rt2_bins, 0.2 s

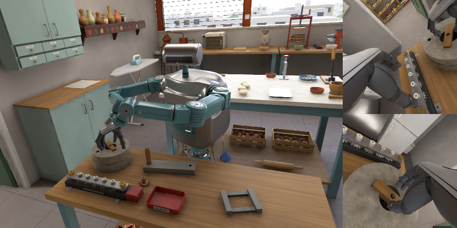R 561 -164 130, 1 -1 -100, 99 -10 1, 40, tips 16 20 124, 21 73 125, 3 77 126. L 647 44 226, 0 0 -100, -64 77 0, 83, tips 15 2 125, 21 -96 125, 4 -96 125. Base. Camera 1048 892 756, -62 -68 -40, -72 70 -7

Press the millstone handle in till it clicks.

0 125 135 149 128 128 149 127 128 128 128 128 128 128 128 125 127 128 142 128 128 128 128 33 128 128 128 128 128 128 128 128 128 128 128 128
